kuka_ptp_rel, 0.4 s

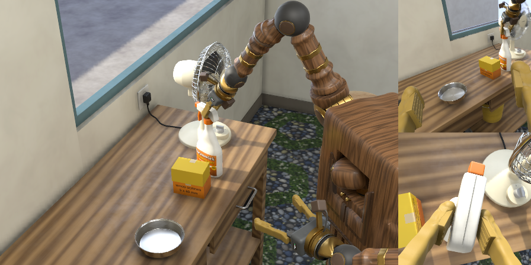R joints 158 4 -47 130 133 0 71, 314 -562 255, 23 -52 -82, -92 -40 0, 23. L joints 143 55 26 130 61 -32 41, 398 91 350, 23 -97 -7, -96 -24 11, 100. Torso joints 381. Camera 892 954 1190, -28 -80 -53, -94 35 -3

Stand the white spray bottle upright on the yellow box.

R: PTP_REL {A1 1.63, A2 0.06, A3 0.11, A4 -0.24, A5 9.44, A6 1.61, A7 -10.26}
R: GRIP(10.1)
L: PTP_REL {A1 1.73, A2 -0.12, A3 -0.44, A4 0.20, A5 -0.16, A6 0.03, A7 1.40}
SET_torso({t1 23.3})
